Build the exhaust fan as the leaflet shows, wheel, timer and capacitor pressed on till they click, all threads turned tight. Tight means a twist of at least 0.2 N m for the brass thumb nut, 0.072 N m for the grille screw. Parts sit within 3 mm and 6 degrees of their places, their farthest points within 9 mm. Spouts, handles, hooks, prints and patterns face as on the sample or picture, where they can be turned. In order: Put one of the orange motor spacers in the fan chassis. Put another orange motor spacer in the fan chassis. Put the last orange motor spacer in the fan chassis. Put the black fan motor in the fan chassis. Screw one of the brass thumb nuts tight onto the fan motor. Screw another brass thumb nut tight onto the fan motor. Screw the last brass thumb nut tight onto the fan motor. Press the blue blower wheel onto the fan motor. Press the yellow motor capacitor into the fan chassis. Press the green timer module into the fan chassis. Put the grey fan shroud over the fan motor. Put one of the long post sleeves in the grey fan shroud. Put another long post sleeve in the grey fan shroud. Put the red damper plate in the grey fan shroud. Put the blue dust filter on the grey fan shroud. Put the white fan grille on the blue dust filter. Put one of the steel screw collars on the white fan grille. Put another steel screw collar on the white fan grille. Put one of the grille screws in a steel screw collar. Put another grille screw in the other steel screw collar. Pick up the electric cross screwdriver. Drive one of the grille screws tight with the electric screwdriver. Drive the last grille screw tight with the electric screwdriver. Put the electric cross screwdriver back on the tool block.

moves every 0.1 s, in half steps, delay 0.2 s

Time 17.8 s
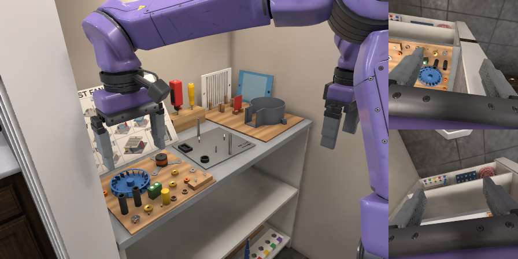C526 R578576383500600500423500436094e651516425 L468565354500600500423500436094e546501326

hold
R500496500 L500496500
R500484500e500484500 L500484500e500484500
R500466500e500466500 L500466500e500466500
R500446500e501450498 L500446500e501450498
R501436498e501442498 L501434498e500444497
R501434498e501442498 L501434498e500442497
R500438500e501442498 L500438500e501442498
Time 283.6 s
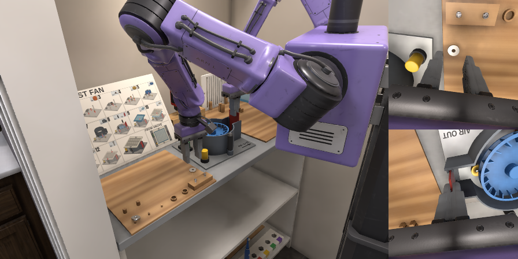C526 R533606493500600501421500439002e577479486 L491618432500600500417500444035e480505372

R501514498
R501508498
hold
hold
R500502500500500500511
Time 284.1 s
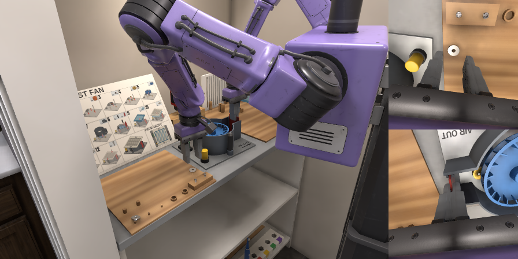C526 R533610493500600501421500439002e573482486 L491618432500600500417500444035e480505372

hold
hold
hold
hold
hold
hold
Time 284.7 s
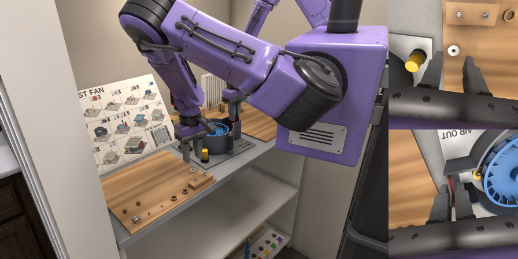C526 R533611493500600501421500439013e573482486 L491618432500600500417500444035e480505372

hold
hold
hold
hold
hold
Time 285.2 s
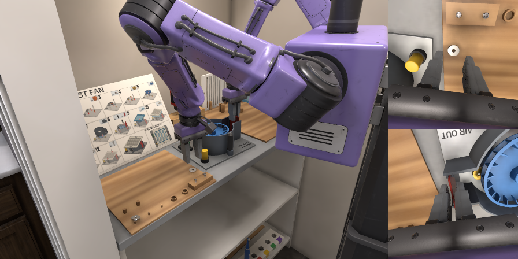C526 R533611493500600501421500439013e573482486 L491618432500600500417500444035e480505372

hold
hold
hold
R500496500
R500486500
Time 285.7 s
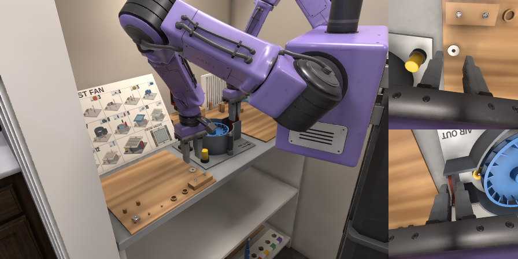C526 R533611493500600501421500439013e573482486 L491618432500600500417500444035e480505372

R500472500
R501454498e542480503
R503442500500500500508e550474502
R502444501e549476500
R502454501e537482497
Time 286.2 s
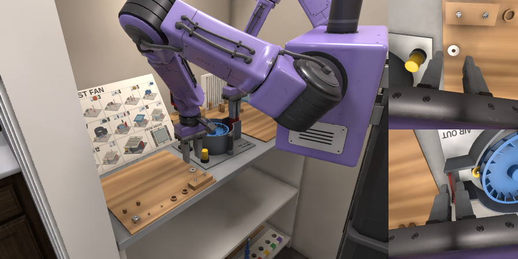C526 R533607493500600501421500439013e576480486 L491618432500600500417500444035e480505372

R500472500e521490498
Re511496498
hold
hold
hold
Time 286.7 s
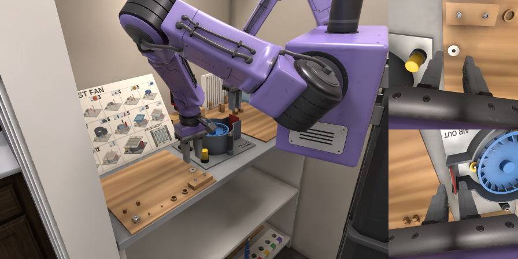C526 R533599493500600501421500439021e583476486 L491618432500600500417500444035e480505372

hold
R501502508498502499500
R500506527498506496500e490508507
R502514563499510492500e478514514
R506520602498516489500e466524520
R515526641499522484500e455536529
R530530679500526483500e447546536
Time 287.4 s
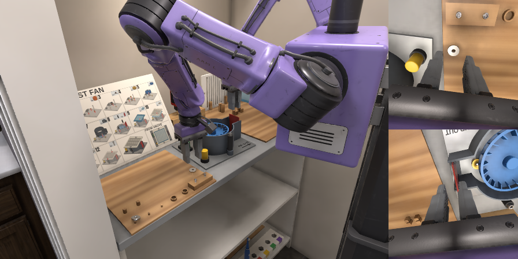C526 R533599497501600500419501441021e582477487 L491618432500600500417500444035e480506371

R548528711503526482500e441558539
R567518737506524482500e437568541
R581502752510516483500e437576541
R589480755516506484500e438582539
R586458745520494485500e443584535
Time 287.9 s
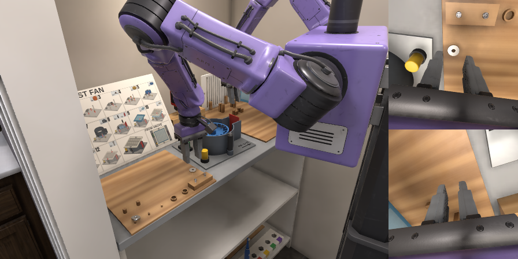C526 R540605531513599498411511455021e572487494 L491618432500600500417500444035e480506371

R575436725523484485500e448586529
R555420699524472483500e453584525
R532414665523464482500e460578518
R509418632520460482500e466570513
R492430597516460484500e474558509
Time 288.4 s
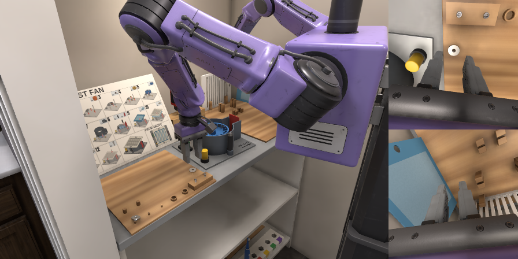C526 R556598578523597509414525455021e562503502 L491618432500600500417500444035e480505371

R484446567512466486500e481544506
R485464541507476490500e488530504
R491480523505486493500
R496490509
hold
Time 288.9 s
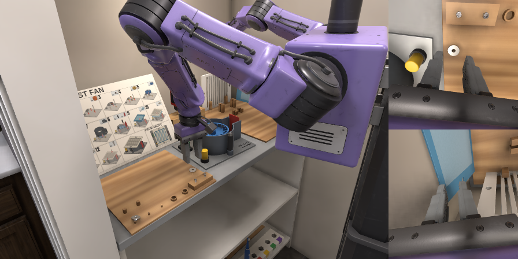C526 R556585598528593525430538439021e557514504 L491618432500600500417500444035e480505371

hold
hold
R502502501
R503506502
R506510502
R506512502
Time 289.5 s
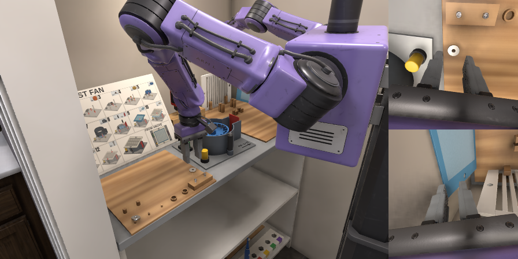C526 R556583600529592526432539438021e556515504 L491618432500600500417500444035e480505372

R507512500
R507512500502500501500
R508514503
R506514502
R506514502
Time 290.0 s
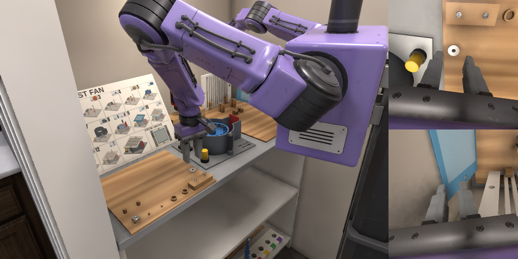C526 R557586600529592526432539438021e556516505 L491618432500600500417500444035e480505372

R504514501
R503516502
R502516501
R502512501
hold
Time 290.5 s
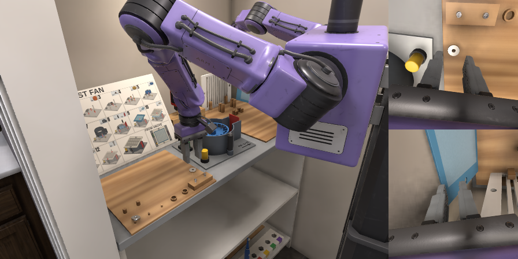C526 R558589600529592527432539438021e556517505 L491618432500600500417500444035e480505372

R500504500
hold
R500500500
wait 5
R500502500
R500504500499498502500
hold
R498506499
R495504494501500498500
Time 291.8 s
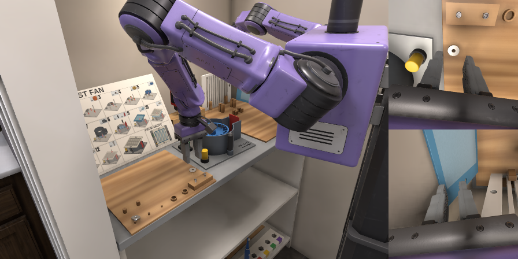C526 R558590600528592527432539438021e556518506 L491618432500600500417500444035e480505372

R488504489502500497500
R484504484503500495500
R481504482503500495500
R480504481503500495500
R481504482503500495500
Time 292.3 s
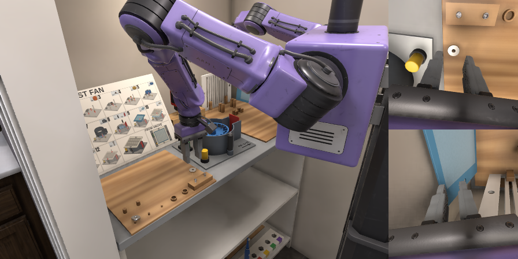C526 R557590599530591528433541438021e555517504 L491618432500600500417500444035e480505372

R481506482505502496500
R480506483505500496500
R480506483505500496500
R482506484503500495500
R488506489
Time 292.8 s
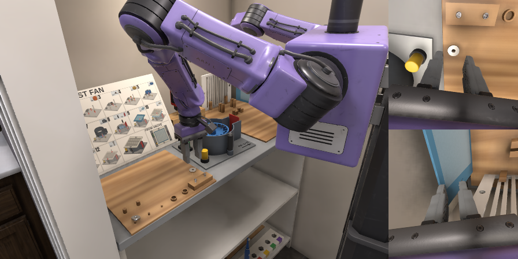C526 R553590595533589531435545439021e551518499 L491618432500600500417500444035e480505372

hold
R498502499
R500498500500500500500
R500494500
R500492500
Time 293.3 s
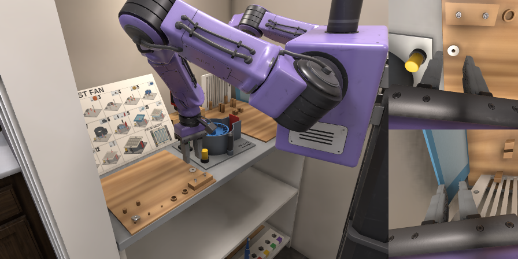C526 R550590593535588533436548440021e549519497 L491618432500600500417500444035e480505372

hold
hold
hold
hold
R500502500498500503500
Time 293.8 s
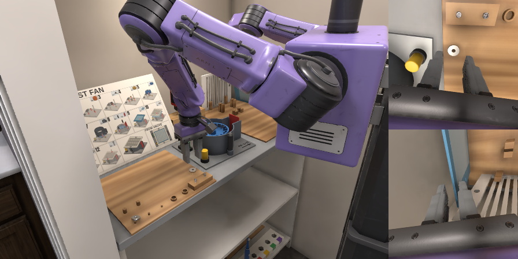C526 R550589593535588533436548440021e550518496 L491618432500600500417500444035e480505372

R500506500494500508500
R500512500487500515500
R498518499482500519500
R498520499479500522500
R498520499479500522500
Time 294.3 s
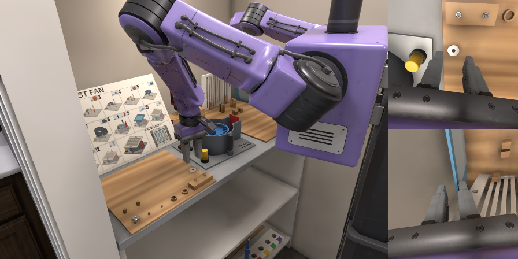C526 R550590593531591529434543438021e551517498 L491618432500600500417500444035e480505372

R498518499482500519500
R498512499487500515500
R500506500491500509500
hold
hold
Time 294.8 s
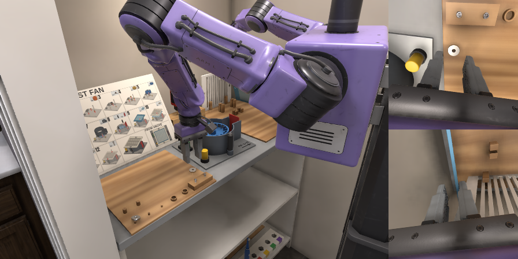C526 R550594593519597518429526434021e557515505 L491618432500600500417500444035e480505372

R500500500499500502479
hold
hold
R501500498500500500500
hold
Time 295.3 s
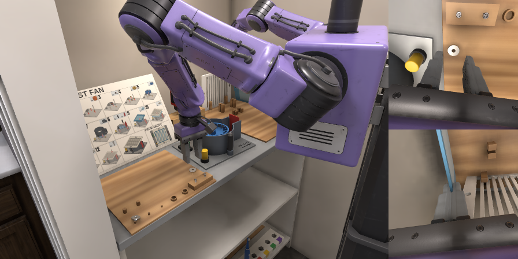C526 R550594593517597516429524434003e558515506 L491618432500600500417500444035e480505372

hold
hold
R503488502
R507474505
R505450506e505484496
R505428503
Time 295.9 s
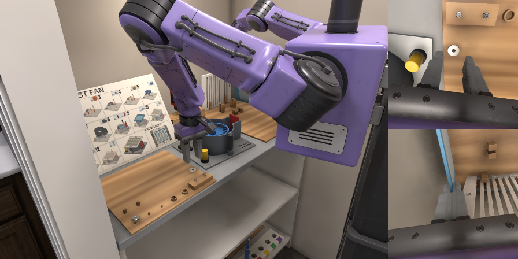C526 R550594593517597516429524434003e558514506 L491618432500600500417500444035e480505372

R502404501
R501384498
R497376490499500502500
R495384479497500505500
R486420458487500515500
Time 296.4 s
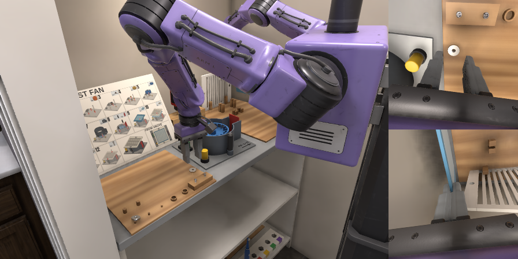C526 R551579594517597516429524434003e560509505 L491618432500600500417500444035e480505372

R477460439477502525500e523454482
R468496421470502532500
R462516412466502537500
R458526404465502539500
R458528401464502541500
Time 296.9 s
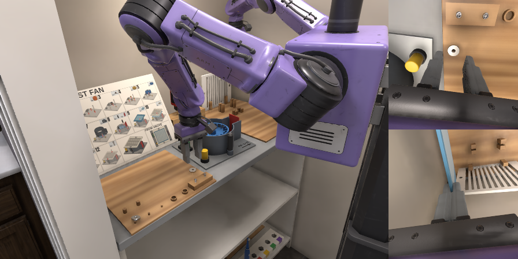C526 R548565586506600507427509433003e565498501 L491618432500600500417500444035e480505372

R458528401464500541500
R458526401464500541500e533470494
R459526402464500541500e534474497
R459526402464502541500e535478503
R459524402464502541500e539480508
